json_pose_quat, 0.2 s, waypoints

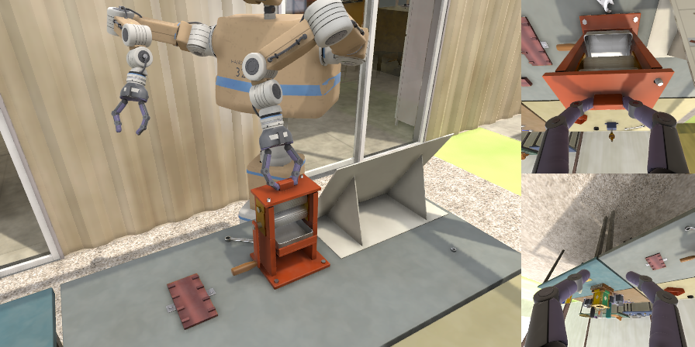R 400 -334 337, 53 7 -84, -24 97 -7, 54, tips 0 -35 146, 0 35 146. L 422 229 277, 27 34 -90, -81 59 -2, 37, tips 0 27 146, 0 -26 146. Base. Camera 1208 592 788, -76 -42 -49, -46 89 -5
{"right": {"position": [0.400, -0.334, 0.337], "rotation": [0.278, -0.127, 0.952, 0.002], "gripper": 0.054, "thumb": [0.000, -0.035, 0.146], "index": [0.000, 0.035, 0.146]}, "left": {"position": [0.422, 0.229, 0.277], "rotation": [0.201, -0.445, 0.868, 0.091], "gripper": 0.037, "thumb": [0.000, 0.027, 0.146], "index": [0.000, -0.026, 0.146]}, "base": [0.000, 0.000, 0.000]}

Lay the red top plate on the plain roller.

{"right": {"index": [0.000, 0.036, 0.146]}, "left": {"position": [0.421, 0.229, 0.276], "rotation": [0.202, -0.443, 0.869, 0.085], "gripper": 0.022, "thumb": [0.000, -0.007, 0.131], "index": [0.000, 0.022, 0.118]}, "base": [0.000, 0.000, 0.001]}
